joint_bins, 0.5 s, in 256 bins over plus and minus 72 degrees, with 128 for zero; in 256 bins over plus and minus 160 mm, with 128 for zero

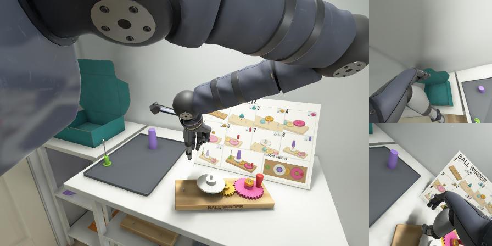R joints 53 74 -97 129 13 -67 101, 397 -316 132, 0 0 -100, 94 -35 0, 46, tips 15 16 124, 23 77 125, 6 78 125, -10 41 64, -22 40 57. L joints 104 17 -72 81 66 -96 59, 609 32 549, 0 0 -100, -100 0 0, 96, tips 15 12 123, 21 -106 124, 4 -106 125, -13 -107 122, -28 -104 102. Torso joints 833. Camera -181 -282 476, 92 -1 -39, -1 -100 0

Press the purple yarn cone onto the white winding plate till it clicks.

142 97 134 104 148 122 115 124 128 128 128 128 128 128 128 128 128 128 127 128 129 128 129 128 128 128 128 128 128 128 255 128 128 128 128 128 128 128 128 128 128 128 128 128 128 128 128
